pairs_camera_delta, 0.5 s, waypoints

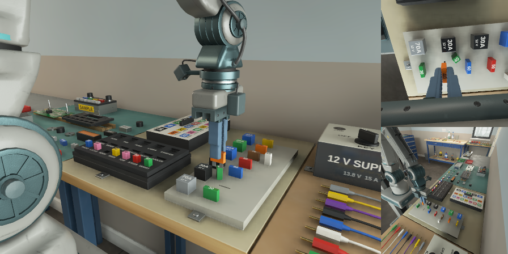R 52 45 498, 1 96 29, 56 -24 79, 8. Base. Camera 275, 0 -96 -29

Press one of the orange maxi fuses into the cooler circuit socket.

position x=-96 y=-30 z=+58 rotation rx=-0.2 ry=-0.1 rz=+0.1 grip=-8 | base forward=+0 left=+0 turn_left=+0.0
